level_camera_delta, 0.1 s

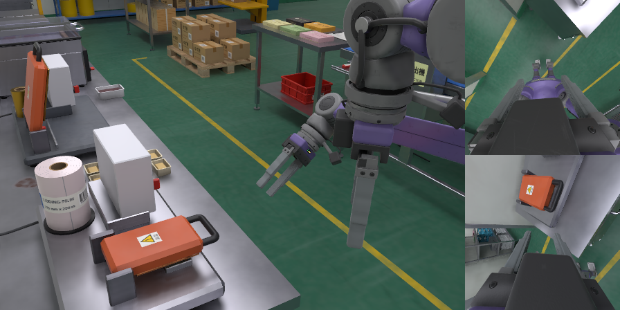R 84 545 869, -66 66 -35, 47 73 51, 48. L 158 320 444, 0 100 0, 28 0 96, 80. Camera 1653, 0 47 88, 100 0 0

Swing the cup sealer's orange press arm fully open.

R477531516489510512496 L500500500
